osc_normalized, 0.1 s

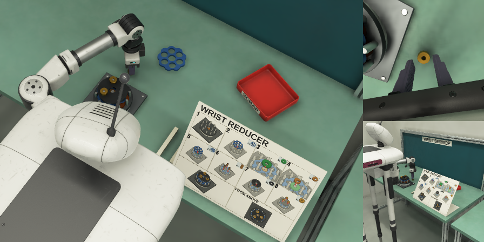R 675 235 42, 0 0 -100, 79 61 0, 34. Base. Camera -302 -385 1791, 44 18 -88, 50 -86 7

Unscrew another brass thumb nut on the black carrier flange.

[-0.014, 0.002, 0.095, 0.000, -0.002, -0.288, 0.38, 0.000, 0.000, 0.000]
